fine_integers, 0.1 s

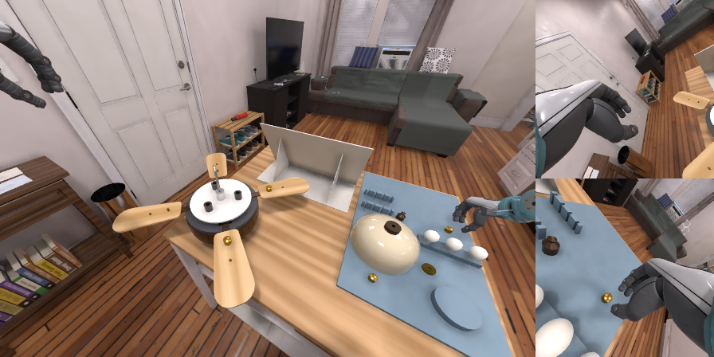R 535 -636 62, -2 -1 -100, 95 -31 -2, 28, tips 15 25 124, 21 68 126, 5 68 125. L 507 388 466, 34 1 -94, -94 -5 -34, 26, tips 15 -26 124, 21 -68 125, 5 -68 125. Base. Head 0 39. Camera 174 0 544, 78 0 -63, 0 -100 0
53491,-63597,6152,-25421,-18393,359,2794,1529,2511,12438,2097,6822,12555,454,6787,12548,50703,38838,46586,-20813,19766,-3566,2641,1512,-2635,12417,2142,-6762,12497,461,-6789,12527,0,0,0,5,6806

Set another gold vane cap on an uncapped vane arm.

53691,-63297,5752,-25423,-18394,360,2816,1541,2562,12449,2097,6815,12557,457,6794,12545,50702,38851,46585,-20814,19768,-3563,2617,1491,-2614,12418,2140,-6822,12499,454,-6739,12523,9,-5,2,-10,6822
